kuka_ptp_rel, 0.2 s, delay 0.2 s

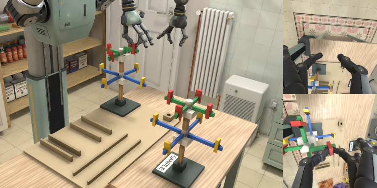R joints 137 4 -106 109 -65 27 -166, 451 52 363, 23 1 -97, 97 4 23, 4, tips 0 -9 142, 23 78 145, 0 12 146, -23 77 145. L joints 147 54 -148 108 -75 26 -49, 478 404 296, -1 0 -100, 100 0 -1, 40, tips 0 30 145, 23 -103 129, 0 -28 147, -23 -99 132. Torso joints 820. Base. Camera 1214 -1026 795, -49 74 -46, 82 57 6

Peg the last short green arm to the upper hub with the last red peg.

R: PTP_REL {A1 0.00, A2 -0.03, A3 0.01, A4 0.95, A5 0.10, A6 -1.31, A7 0.83}
R: GRIP(0.0)
L: PTP_REL {A1 0.01, A2 0.03, A3 -0.03, A4 -0.02, A5 0.00, A6 -0.01, A7 -0.05}
L: GRIP(40.2)
